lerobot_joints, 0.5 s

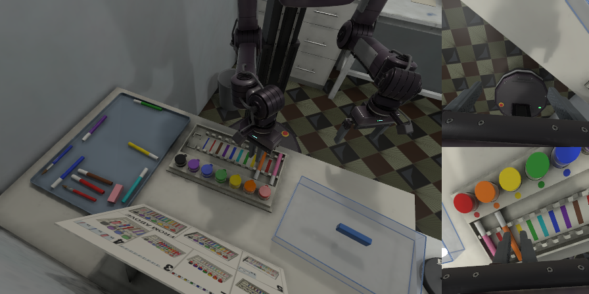R joints -1 -8 13 103 -44 -99 -99, 443 -224 72, 7 0 -100, -77 -63 -6, 15. L joints 1 -6 -12 103 -22 -106 33, 433 96 98, 0 0 -100, 0 -100 0, 110. Torso joints 829. Base. Camera 813 -396 670, -57 10 -82, 14 99 2
{"right_j1.pos": -0.6, "right_j2.pos": -7.7, "right_j3.pos": 13.4, "right_j4.pos": 103.1, "right_j5.pos": -44.3, "right_j6.pos": -99.1, "right_j7.pos": -99.3, "right_grip.pos": 14, "left_j1.pos": 1.1, "left_j2.pos": -6.4, "left_j3.pos": -11.7, "left_j4.pos": 102.8, "left_j5.pos": -22.3, "left_j6.pos": -106.3, "left_j7.pos": 33.4, "left_grip.pos": 100, "t1.pos": 828.8, "forward.pos": 0.0, "left.pos": 0.0, "turn_left.pos": 0.0}

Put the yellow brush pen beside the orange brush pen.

{"right_j1.pos": -9.3, "right_j2.pos": -3.4, "right_j3.pos": 18.0, "right_j4.pos": 111.8, "right_j5.pos": -24.4, "right_j6.pos": -87.2, "right_j7.pos": -67.2, "right_grip.pos": 22, "left_j1.pos": 1.1, "left_j2.pos": -6.4, "left_j3.pos": -11.7, "left_j4.pos": 102.7, "left_j5.pos": -22.3, "left_j6.pos": -106.3, "left_j7.pos": 33.4, "left_grip.pos": 100, "t1.pos": 828.8, "forward.pos": 0.0, "left.pos": 0.0, "turn_left.pos": 0.0}
